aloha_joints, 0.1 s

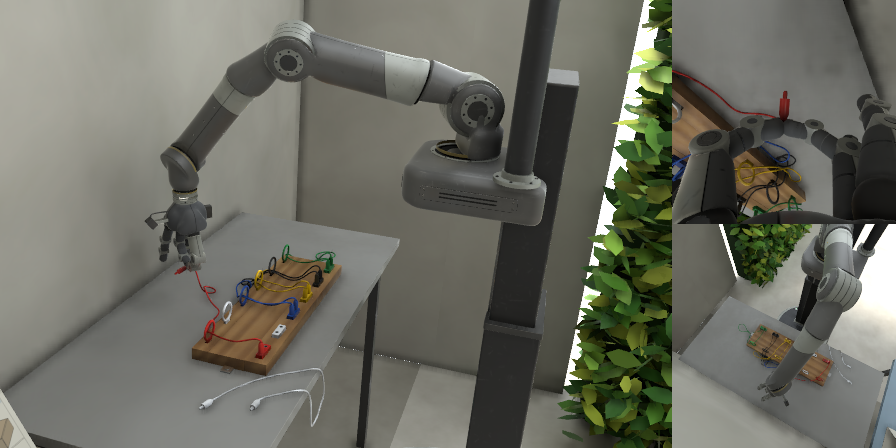R joints -20 71 -21 74 16 48 16, 692 71 95, -2 -2 -100, 78 -62 0, 0, tips 0 -11 159, 30 97 176, 0 8 161, -30 95 176. Torso joints 976. Base. Camera -93 1482 851, 26 -89 -37, -95 -30 6
[-0.345, 1.244, -0.360, 1.295, 0.287, 0.834, 0.272, 0.00, 0.000, -0.011, 0.159, 0.030, 0.097, 0.176, 0.000, 0.008, 0.161, -0.030, 0.095, 0.176, 0.976, 0.000, 0.000, 0.000]

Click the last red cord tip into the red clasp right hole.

[-0.436, 1.236, -0.453, 1.271, 0.283, 0.971, 0.488, 0.00, 0.000, 0.007, 0.146, 0.030, 0.097, 0.176, 0.000, -0.020, 0.140, -0.030, 0.094, 0.176, 0.975, 0.000, 0.000, 0.000]
